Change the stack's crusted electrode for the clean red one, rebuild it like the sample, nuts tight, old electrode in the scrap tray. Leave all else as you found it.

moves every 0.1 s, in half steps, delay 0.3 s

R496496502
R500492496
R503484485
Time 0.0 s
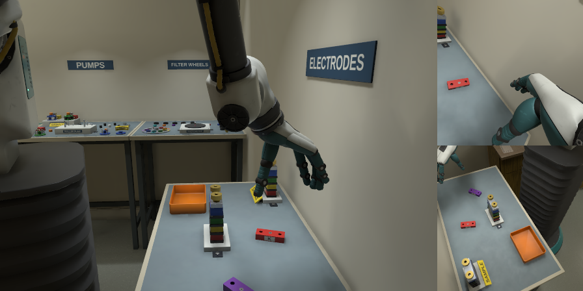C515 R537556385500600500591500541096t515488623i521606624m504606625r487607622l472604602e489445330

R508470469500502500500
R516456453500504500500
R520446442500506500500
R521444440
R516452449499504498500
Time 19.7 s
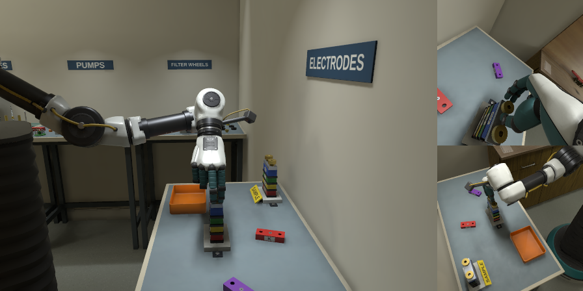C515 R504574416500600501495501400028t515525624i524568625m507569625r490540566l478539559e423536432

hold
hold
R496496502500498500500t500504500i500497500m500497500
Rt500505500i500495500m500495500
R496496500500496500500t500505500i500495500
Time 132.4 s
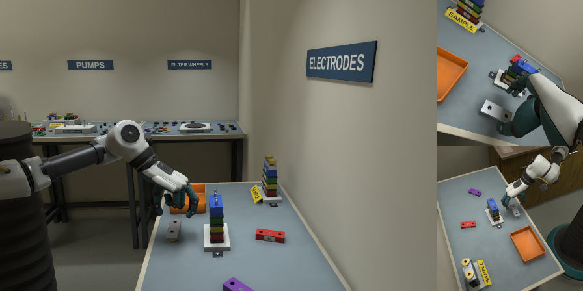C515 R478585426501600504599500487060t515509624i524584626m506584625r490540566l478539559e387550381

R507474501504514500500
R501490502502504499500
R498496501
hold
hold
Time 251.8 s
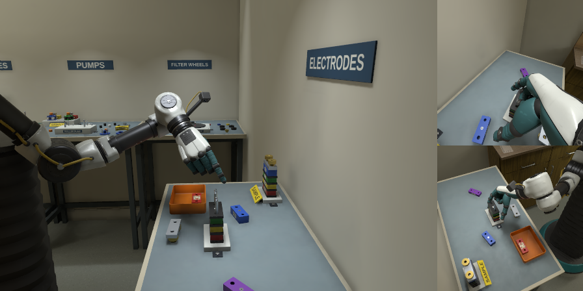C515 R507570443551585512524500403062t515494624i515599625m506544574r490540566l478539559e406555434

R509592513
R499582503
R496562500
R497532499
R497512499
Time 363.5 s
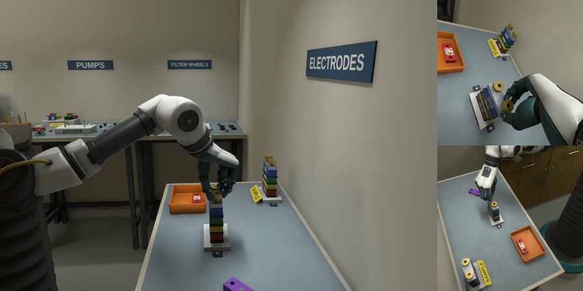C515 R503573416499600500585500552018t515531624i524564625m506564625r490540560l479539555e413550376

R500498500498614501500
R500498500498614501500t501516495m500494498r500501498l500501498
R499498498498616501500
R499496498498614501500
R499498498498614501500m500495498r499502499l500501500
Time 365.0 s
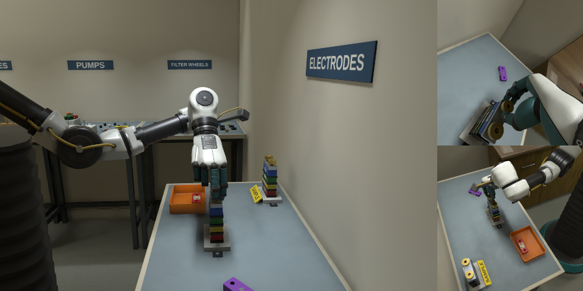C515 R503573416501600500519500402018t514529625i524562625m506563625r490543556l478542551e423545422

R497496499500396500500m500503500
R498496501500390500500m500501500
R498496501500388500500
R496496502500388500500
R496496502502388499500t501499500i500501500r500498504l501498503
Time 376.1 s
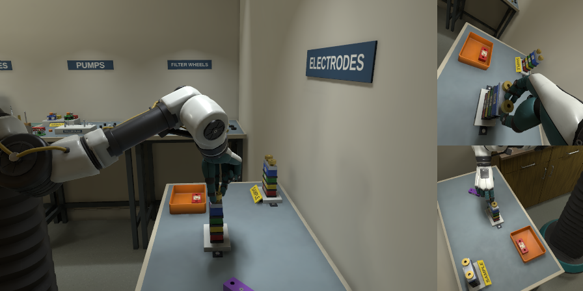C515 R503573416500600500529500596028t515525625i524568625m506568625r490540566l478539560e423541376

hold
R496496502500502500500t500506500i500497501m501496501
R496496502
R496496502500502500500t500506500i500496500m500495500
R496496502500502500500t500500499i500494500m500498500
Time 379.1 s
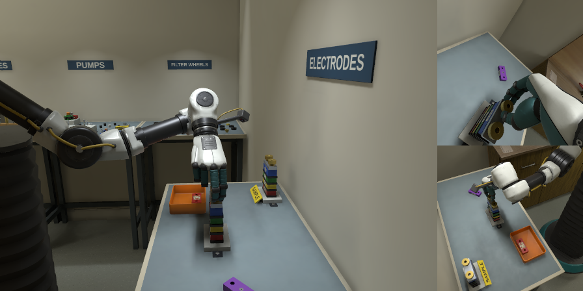C515 R503573416500600500516500401018t515530625i524563625m506563625r490542556l478541551e423545423

R497496499500496500500t500512497i499495499m500495499r500501500
R499496498500488500500t500504500i500499500m500499500r500501500
R498498496500462500500t500499500i500501500m500501500r500499500
R497498499500432500500t500497500i500503500m500503500r500499500
R497498499500408500500t500496500i500505500m500505500
R497496499500396500500
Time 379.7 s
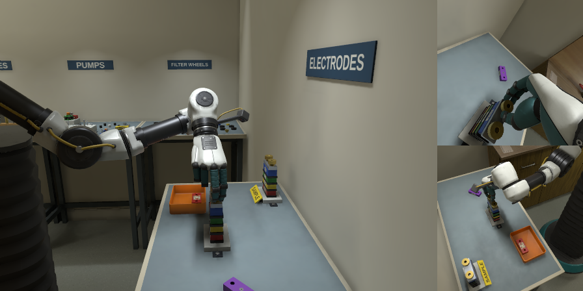C515 R503573416500600500521500402020t515529625i524563625m506563626r490543556l478541551e421547421

R498496501500390500500t500498500i500501500
R496494502501388497500t500499499r500499502l500499502
R496494502502390499500t500500499r500499506l501498505
R496496502502388499500i500501500l500499504
R497496504502390499500i500501500
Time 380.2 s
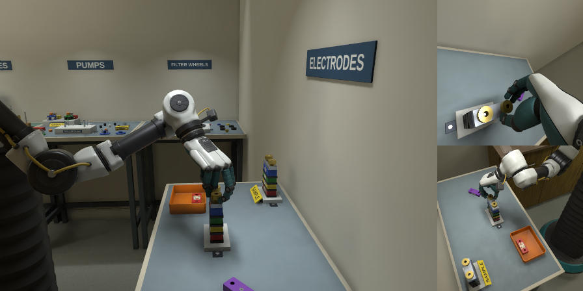C515 R503574416499600500588500452028t515524625i524568625m506568626r490542556l478541551e411558403

R497496504502390499500r500500502l500500502
R498494501500392500500r500500502
R498496501501394502500r500500502
R498496501503396501500r500500502l501500502
R499494503503400501500r500500502
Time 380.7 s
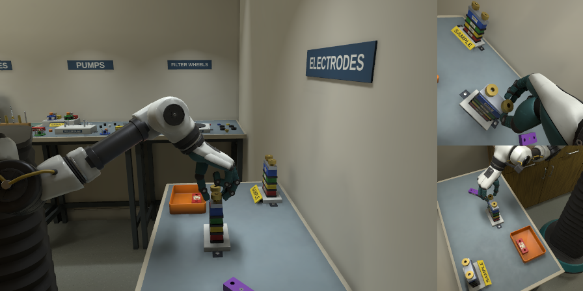C515 R503574416500600499589500546029t515525624i524568625m506568626r490541563l478540556e413550376

R499494503503428501500
R497494504503466501500l500500501
hold
hold
Rl500500501
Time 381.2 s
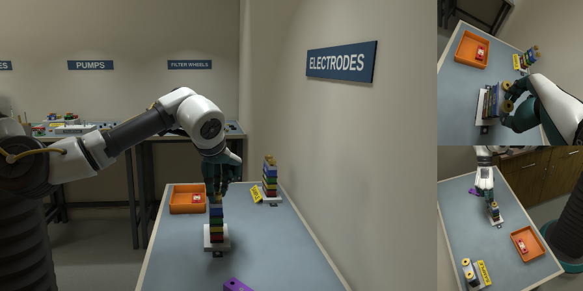C515 R503574416500600500531500595029t515525624i524568625m506568626r490541565l479540558e423541377

hold
Rt500502500i500498500m500497500
R498496501t500505500i500496500m500494500
Ri500496500
R498496501499502498500t500504500i500496500m500494499
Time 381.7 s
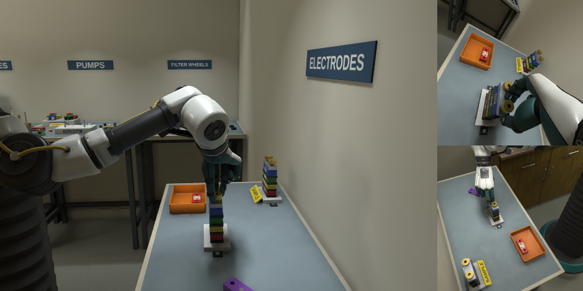C515 R503573416500600500529500596028t515525624i524568625m506568626r490541566l478539560e423541377

Rt499499500i500496500m500499499
R497496499500504500500t500501500i500499500m500498499
R497496499500504500500t500508498i499498499m500495498r500500499l501500499
R497496499500522500500t501513497i499496499m499493498r500500497l501500497
R497496499500546500500t500511497i499495498
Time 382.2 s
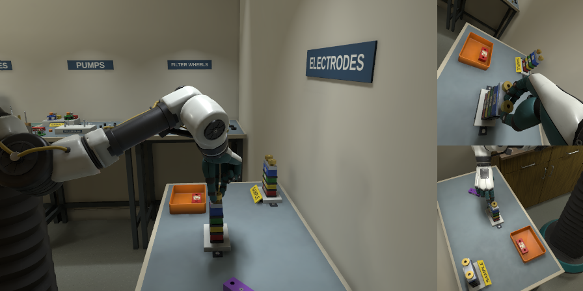C515 R503573416500600500531500595021t515527625i524563626m507564626r490541566l478539560e422541377

R497496499500572500500m500493497r500500497l501500497
R497496499500590500500i499494498m500493497r500500497l501500498
R496496502500602500500l500500498
R498496501500608500500t500511497m499492497r500500497l500500498
R498496501499612498500t501513496i499493498m500491496l500500498
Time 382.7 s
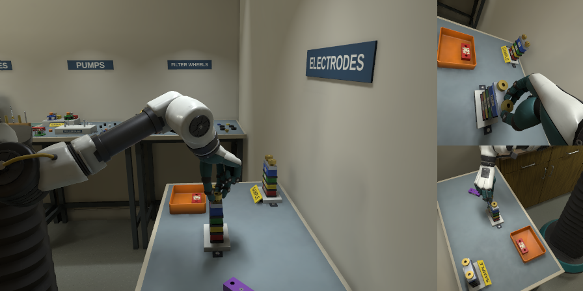C515 R503573416500600500564500577018t515530624i524564625m506563626r490541562l479540556e418545373

R498496501497614499500t501514496i499492498r500501497l500501498
R498496501498614501500l500501498
R500496500498614501500r500501498l500501498
R499496498498612501500t501515496i499493498m499491497r500501498
R497496499498614501500
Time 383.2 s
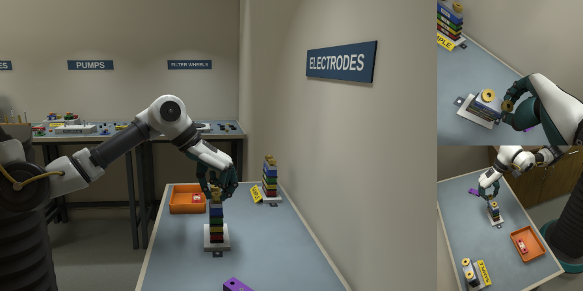C515 R503573416500600501598500481018t515530624i524563625m507563625r490541558l479540553e410558396

R497496499498614501500
R497496499498614501500t501511497i499496499m500494498r499501499l500501499
R497496499497588499500
R497496499497546499500t501512497
Rt501513496r500501500
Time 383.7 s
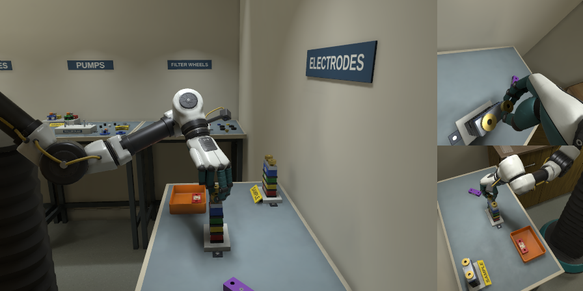C515 R503573416500600501536501407018t515529624i524562625m506562625r490542556l478541551e420549419

Rt502514496m499493497
Rt502516496i499495499m499492497
Rt501512497i499496499m500494498
R497496499500498500500t500504499i500499499m500498499
R497496499500490500500t500499500i500501500m501501500
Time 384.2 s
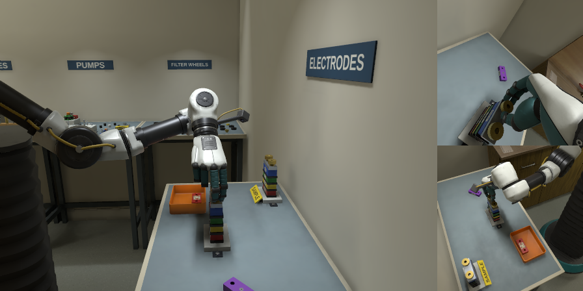C515 R503573416500600500517500401018t515529624i524562625m506562625r490543556l478542550e423545422

R497496499500464500500t500497500i500503500m500504500
R497496499500434500500t500496500i500505500m500505500
R497496499500408500500i500504500
R496496502502396499500
R496496502502390499500t500501500m500502500r500499502l500499501
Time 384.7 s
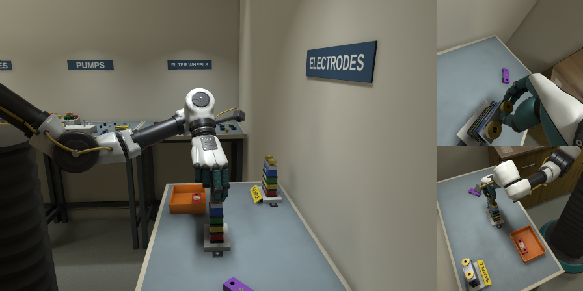C515 R503573416500600500540500408025t515525625i524565625m506565626r490543556l478542550e419550419

R496496502499390498500i500501500r500498506l501498505
R498496501499388498500r500499504l500498504
R499496503500388500500r500499506l501499506
R497496504501390502500r500499505
R496496502503390501500l501499504
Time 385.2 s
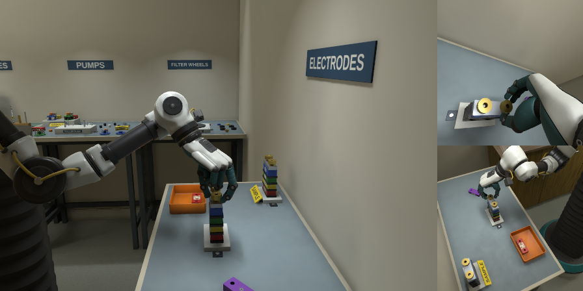C515 R503573416500600499595500470028t515525625i524568625m506569626r490542559l478540553e411558403

R496496502503392501500l500500502
R497496499503394501500r500500501
R500496500503396501500
R500494500502400499500
R499494503502428499500
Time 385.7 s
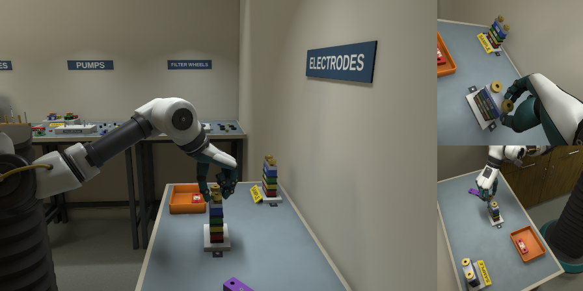C515 R503574416500600499572501569028t515525625i524568625m506569626r490541565l478539559e415548374

R497494504502466499500
R496496502
hold
hold
hold
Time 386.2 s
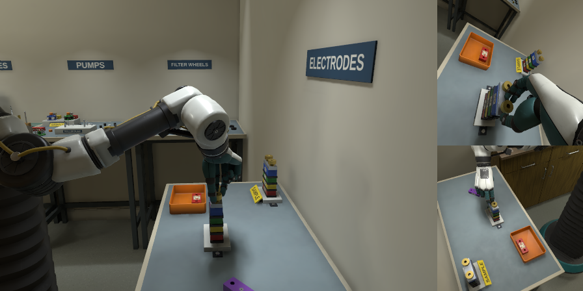C515 R503573416500600500529500596028t515525625i524568625m506569626r490541566l478539559e423541377

Rt500503500i500499501m500497500
R498496501500502500500t500506500i500496501m500494500
Ri500495500
R497496499500504500500t500505500i500493500m500494500
Rt500500499i500493499m500499499
R496498500500506500500t500506498i499496499m500497498
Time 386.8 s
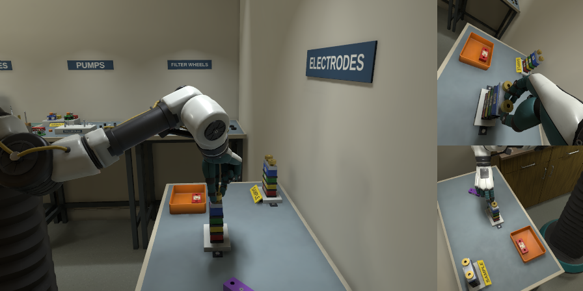C515 R504573416500600500530500595022t515528625i524566626m506565626r490541566l478539559e423541376

R496498500498528501500t501513496i498495498m500494497r500500498l501500498
R497496499498556501500t502518495i498493497m500492497r500500497
R497496499500580500500t502514497i499494498m500493498l501500497
R496496502500594500500t502511497m499494498r500500497
R496496502500604500500t501511497r500500497l501500498
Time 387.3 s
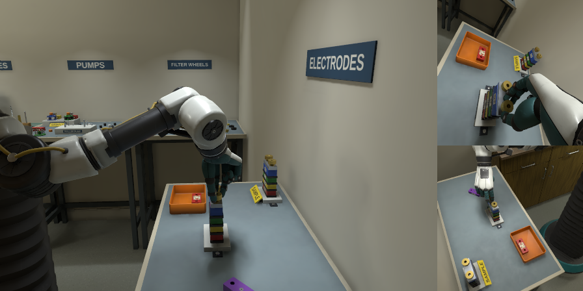C515 R503573416500600500538500592019t515529624i524563626m506563625r490541565l479539559e421542375

R499498503499608498500t501513497i498492498m499492497l500500498
R499498503499612498500t502514496r500500497l500500498
R498496501500614500500t502516495i498491497m500492497l500500498
R500498500498614501500m500493497r500501497l500501498
R500498500498612501500l500501498
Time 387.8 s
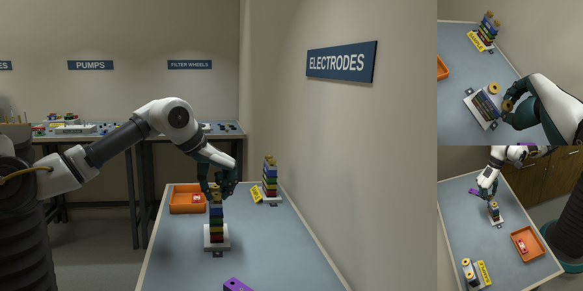C515 R503574416500600500594500534018t515530624i524564626m506563625r490540561l479540555e411553380

R500498500498614501500
R499498498498614501500i499493498r500501499l500501499
R499498498498614501500
R497496499498610501500
R497496499498578501500m500494498r499501499l500501499
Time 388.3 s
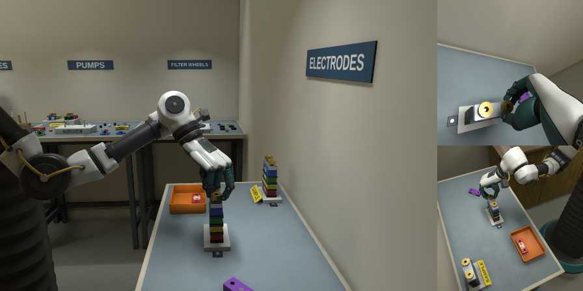C515 R503574416500600501579501439018t515530624i524562625m506562625r490541557l478541552e413556409

R496496497498534501500
hold
hold
R496496500500500500500t506517495
hold
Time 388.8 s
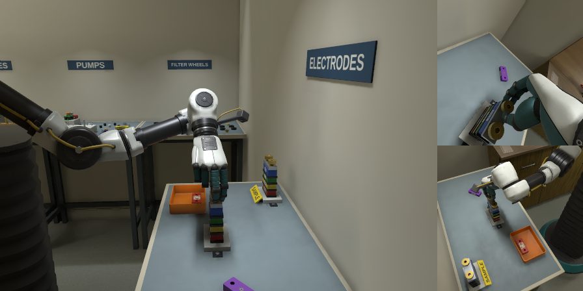C515 R504573416500600500517500401018t512530624i524562625m506563625r490543556l478542551e423545422

hold
hold
R496496502500500500500t507517495m500492497
hold
hold
hold
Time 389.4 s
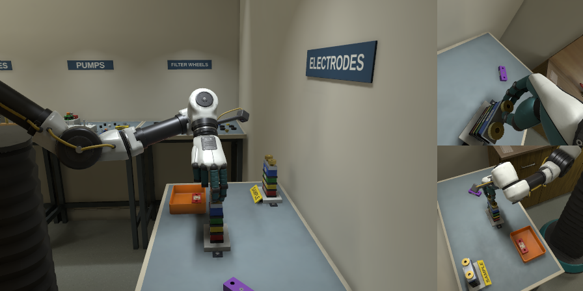C515 R503573416501600500517500401018t513530624i524562625m506563625r490543556l478542551e423545422

hold
R497496499500498500500t504510498i499496499m499496499
R498496496501490502500t500501500i500499500m500499500
R498498496501464502500t500498500i500502500m500502500
R497498499500436500500t500496500i500504500m500504500
R497498499499414498500i500505500m500505500
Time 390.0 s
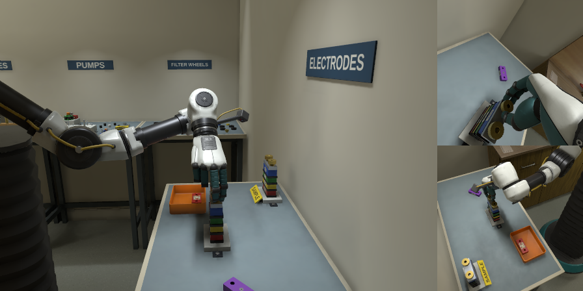C515 R503573416501600500518500402018t514530624i524562625m507563626r490543556l478542551e423545422

R497496499499402498500
R496496500500398500500t500499500
R496494502500396500500t501500500i500501500r500499502l500499502
R498494501500396500500r500499504l500499503
R498496501500398500500i499501500r501497505l500499503
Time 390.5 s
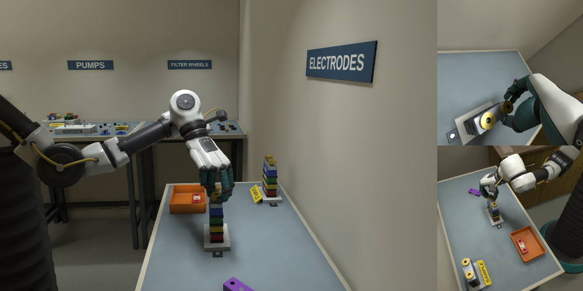C515 R503574416500600500575500434028t514525625i525568625m506568626r490543556l478542551e412557409

R496496502502396499500i499500500r500499506l501498505
R496496502502396499500r500500504l501499503
R496496502502398499500r500501503l500500503
R498496501503398501500r500500502l500500502
R498496501501398502500r500500502
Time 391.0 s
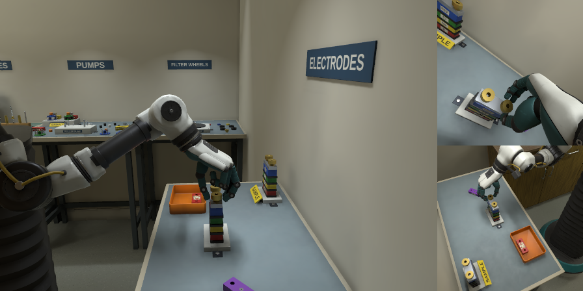C515 R503574416500600499598500520028t514525625i524568626m506569626r490540562l478540556e411554382

R500494500501398502500
R500496500503398501500r500500501l501500501
R498496501503404501500
R497494504502436499500
Rl500499501
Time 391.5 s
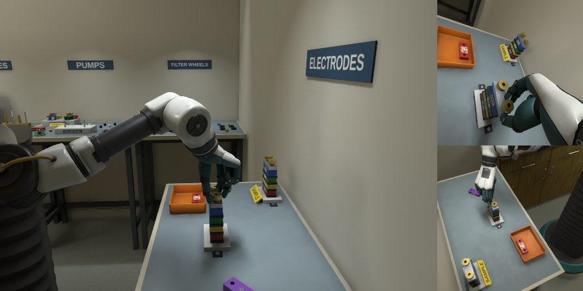C515 R503574416500600499552501585028t514525625i524568625m506569626r490541565l478540558e418544374

hold
R495496498500500500500
hold
hold
Rt501506500i500495500m500494500
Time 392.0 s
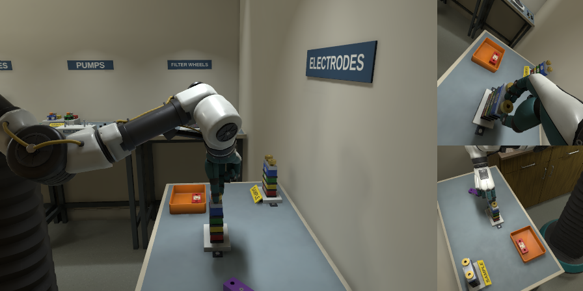C515 R503573416500600500509500600028t514525625i524568625m506569626r490540566l479539560e427538381

R498496501500502500500
Rt500506500i500494500m500494500
Rt500501499i500499499m500498499
R496498500499502498500t501512496i499494498m500493497r500500499l500500499
Rt502524491i498488496m499488494r500500497l501500497
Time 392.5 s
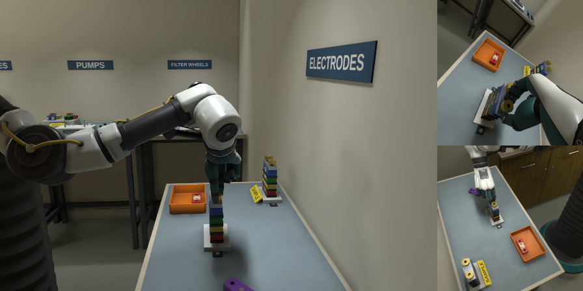C515 R503573416500600500510500600021t515529625i524565626m506565626r490540566l478539560e427538381

Rt504532487i498484495m499484493
R498496501500504500500m499484493r500500497l501501497
R498496501500516500500r500500497l501501497
R496494502500530500500t503530487
R496494500500538500500r500500497l500500498
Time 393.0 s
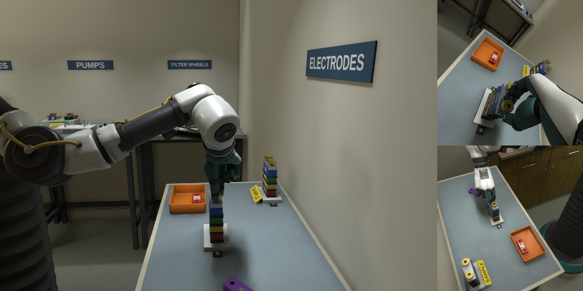C515 R503574416500600500510500599017t515531624i524563625m506563625r490540564l479539557e426539381

R498494501500540500500
R498494501500540500500t507530487r500501497l500500498
R498494501500538500500
R500496500499538498500
R500496500499538498500t510530487m499483492r499501498l500501499
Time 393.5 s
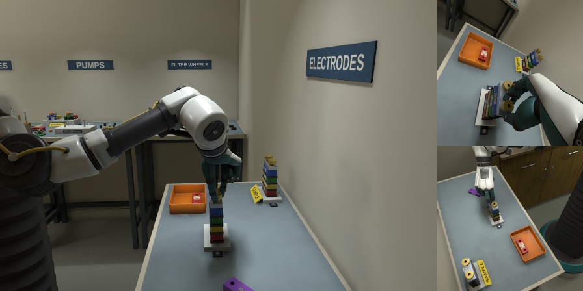C515 R503574416500600500538500593016t511531624i525561625m506564626r490540559l479540554e420543375

R498494501500530500500
R500496500500520500500
R500496500500514500500t512530487r500502499l500501499
R500494500499514498500
R500496500497514499500i496486494
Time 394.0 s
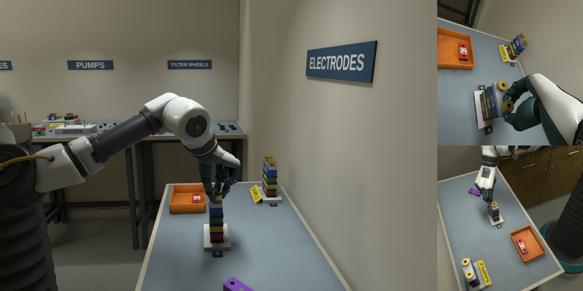C515 R503574416500600501562500578016t511532623i525561625m507564626r490542557l478541552e416545373

R498496501500496500500
Rt513530487
hold
R498496501
hold
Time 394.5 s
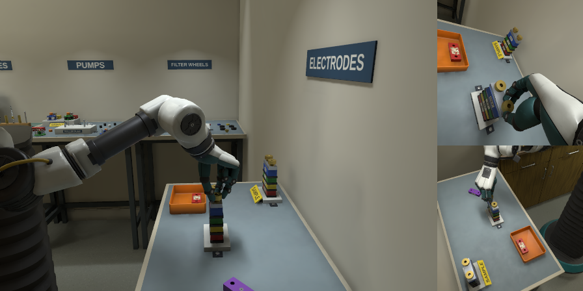C515 R503574416500600501566499575016t511532624i525561625m507564626r490543556l478542551e415546372

Rt508519494i497491497m499489496
Rt501503499i499498499m500498499
Rt500498500i500502500m500502500
Rt501497500i501504500m500504500
Rt502493500i500507500m500507500r500499501l500499501
Rt503493500i499508500r500500503
Rt503495500i499505500m500502499r500499504l501498505
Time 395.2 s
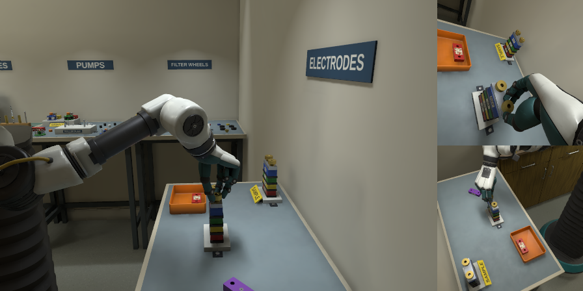C515 R503574416500600501566499575020t511529624i525563625m507566626r490543556l478542551e416546373

Rt502499500i499501500r500498507l501499504
R496490502m500499500l501498504
R496476502r500500503l500500504
R498460501r500500502l500500504
R498454501r500500502l500500502
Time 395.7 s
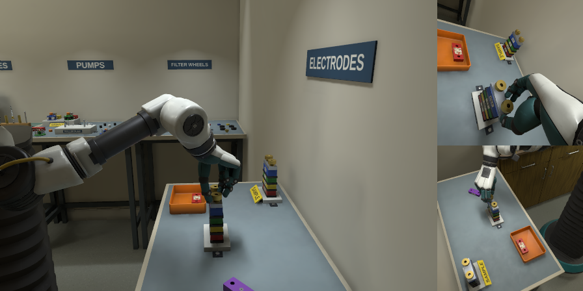C515 R503574416500600501566499575033t515523624i524571625m507570625r490541562l478540555e416546372

R498460501l501500501
R496476502r500499501
hold
hold
hold
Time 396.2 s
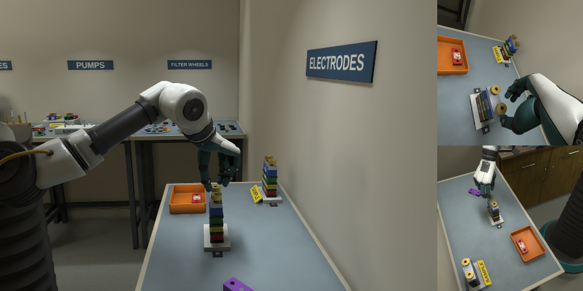C515 R503565416500600501566499575032t515523624i524570625m507570625r490541565l479539559e418543371

R489492497500508500500t500490501i500511501m500511500
R479488490500518500500t500478501i500523501m500523500
R463482481500534500500t500468500i500532500m500532500
R451478476498546501500t501474498i500525498m500525499
R445476472498552501500
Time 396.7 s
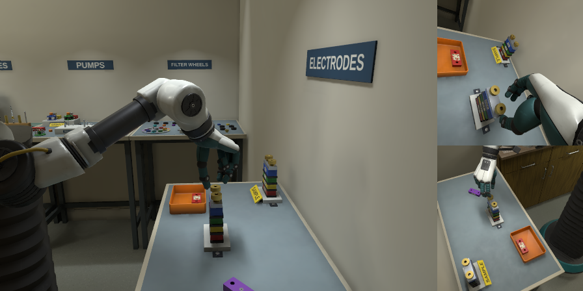C515 R502564415500600501570500571053t515514625i524581626m507581626r490540566l479539559e416543368

R446476474500550500500
R457480482500538500500
R472486490500526500500
R487492496501514502500
hold
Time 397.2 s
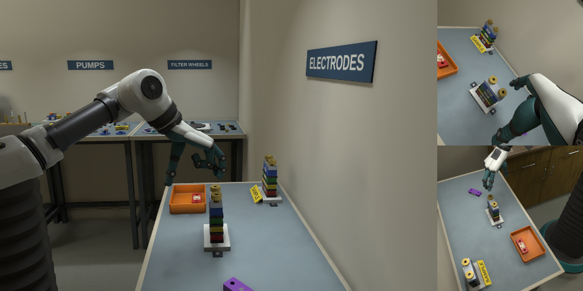C515 R489559408501600500593499538096t515488623i524606624m507606625r490540566l479539559e407537351

hold
hold
hold
hold
hold
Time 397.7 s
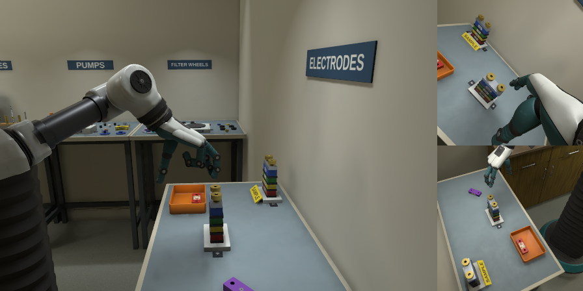C515 R488558407500600501595500532096t515488623i524606624m507606625r490540566l479539559e406535349

R500498504
hold
hold
hold
hold
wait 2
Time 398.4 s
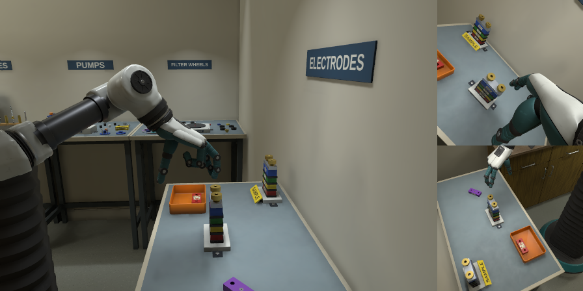C515 R488559407500600500595500532096t515488623i524606624m507606625r490540566l479539559e406535350

hold
hold
hold
hold
hold
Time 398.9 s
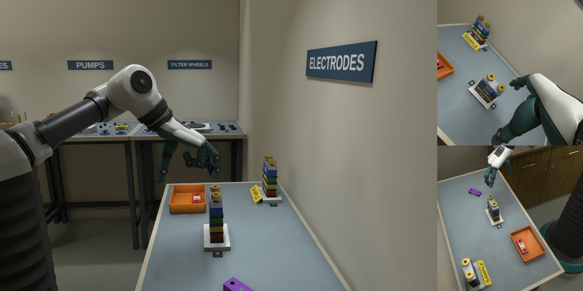C515 R488559407500600501595500532096t515488623i524606624m507606625r490540566l479539559e406535350

done
